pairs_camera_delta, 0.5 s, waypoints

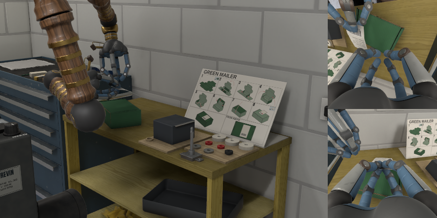R -209 -91 1880, 79 7 60, 27 85 -46, 2, tips 0 -11 179, 11 0 178, 0 11 178, -10 0 179. L -215 -143 2009, 15 98 -8, -99 16 4, 19, tips 0 19 179, 20 0 179, 0 -20 179, -20 0 179. Base. Camera 573, 0 -96 -27

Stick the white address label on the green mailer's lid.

R: position x=-16 y=+18 z=+13 rotation rx=-1.1 ry=+7.4 rz=+3.2 grip=-2 thumb thumb_x=+1 thumb_y=+13 thumb_z=-8 index index_x=-17 index_y=+0 index_z=-11 middle middle_x=-2 middle_y=-14 middle_z=-8 ring ring_x=+17 ring_y=-3 ring_z=-10 | L: position x=-1 y=+0 z=+1 grip=+1 thumb thumb_x=+0 thumb_y=+1 thumb_z=+1 index index_x=+0 index_y=+0 index_z=+1 middle middle_x=+0 middle_y=+0 middle_z=+0 ring ring_x=+0 ring_y=+0 ring_z=+0
